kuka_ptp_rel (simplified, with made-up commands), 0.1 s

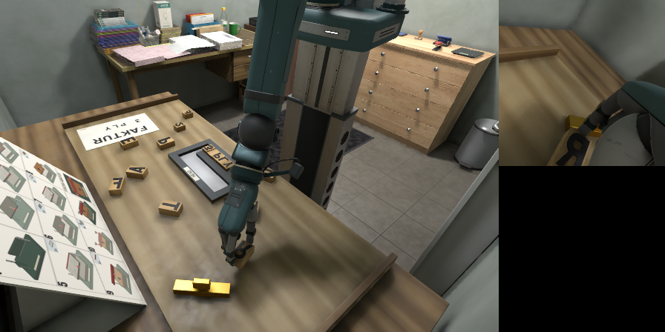R joints -21 74 84 -18 14, 647 252 64, 2 17 -99, 98 17 5, 29, tips 15 16 124, 15 76 125, 6 44 68. Torso joints 892. Camera 894 470 534, -60 -51 -62, -67 74 4

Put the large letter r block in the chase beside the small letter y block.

PTP_REL {A1 1.05, A2 0.09, A3 5.43, A4 -11.93, A5 0.06}
GRIP(14.3)
SET_middle({middle_x 0.0, middle_y 0.0, middle_z -1.0})
